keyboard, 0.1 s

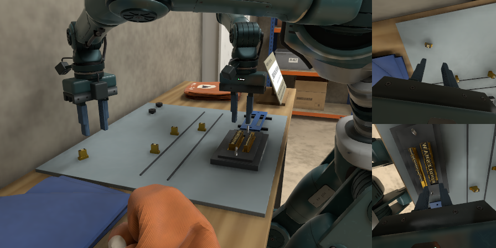R 142 273 799, 0 100 -1, -94 1 35, 25. L -217 265 715, -1 100 0, 68 0 74, 39. Base. Camera 355, 0 34 94, 100 1 0

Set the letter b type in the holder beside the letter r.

B 0 -2 0.0
